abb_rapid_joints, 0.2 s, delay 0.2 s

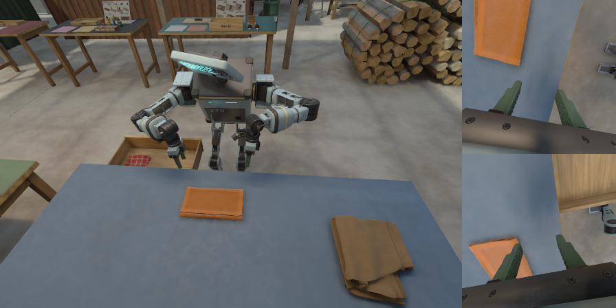R joints 112 39 -65 100 84 -101 -32, 548 -182 919, 9 12 -99, -100 0 -9, 59. L joints 134 43 -92 109 90 -81 -25, 536 165 937, 24 -12 -96, -97 2 -25, 59. Torso joints 331. Base. Camera 1259 178 1736, -69 -9 -72, -9 99 -4
T_ROB_R: MoveAbsJ [112.1,38.7,-65.4,99.6,84.2,-100.8,-32.2], vmax, fine, tool0;
T_ROB_R: g_MoveTo 59.2;
T_ROB_L: MoveAbsJ [134.4,43.3,-92.3,109.2,90.4,-80.6,-25.3], vmax, fine, tool0;
T_ROB_L: g_MoveTo 59.5;
Set_torso [330.6];
Set_base [0.0,0.0,0.0];

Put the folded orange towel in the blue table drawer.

T_ROB_R: MoveAbsJ [113.4,25.6,-70.1,79.7,81.1,-98.2,-38.6], vmax, fine, tool0;
T_ROB_R: g_MoveTo 62.2;
T_ROB_L: MoveAbsJ [129.4,31.3,-93.5,87.5,93.8,-82.1,-35.0], vmax, fine, tool0;
T_ROB_L: g_MoveTo 63.5;
Set_torso [332.6];
Set_base [0.0,-0.2,0.0];
